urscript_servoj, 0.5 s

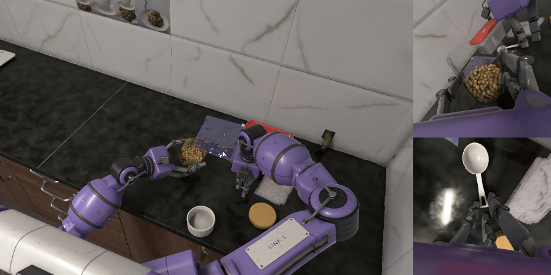R joints -43 101 60 97 -78 73 46, 452 -541 19, 0 0 -100, -63 -78 0, 14. L joints 82 6 -37 85 -126 43 -43, 579 -394 101, 20 -94 -26, -90 -8 -42, 88. Torso joints 344. Camera -83 -146 942, 63 -28 -73, -36 -93 5
servoj([-0.7541, 1.7712, 1.0401, 1.6910, -1.3685, 1.2710, 0.8066]) # right
rq_move(227) # right
servoj([1.4227, 0.0974, -0.6451, 1.4793, -2.1949, 0.7552, -0.7572]) # left
rq_move(79) # left
set_torso([0.344])

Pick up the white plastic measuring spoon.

servoj([-0.7946, 1.7483, 1.1468, 1.7102, -1.3685, 1.3368, 0.8048]) # right
rq_move(255) # right
servoj([1.4169, 0.1158, -0.6851, 1.5109, -2.2742, 0.6995, -0.8279]) # left
rq_move(115) # left
